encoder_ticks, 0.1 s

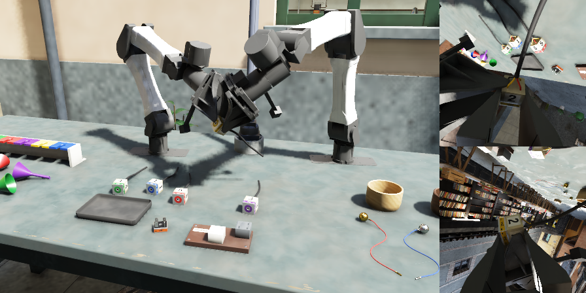R joints 50 -31 143 -8 101 -28, 328 -63 994, 75 60 -25, -64 59 -49, 33. L joints 39 10 91 36 56 -1, 338 -47 988, 9 -79 -61, 83 39 -39, 30. Camera 1189 46 1246, -93 -11 -34, -12 99 0
2615,1699,3679,1961,3194,1731,33,2492,2167,3080,2455,2684,2031,30

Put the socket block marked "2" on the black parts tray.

2617,1699,3680,1958,3199,1731,23,2492,2167,3080,2455,2684,2030,20
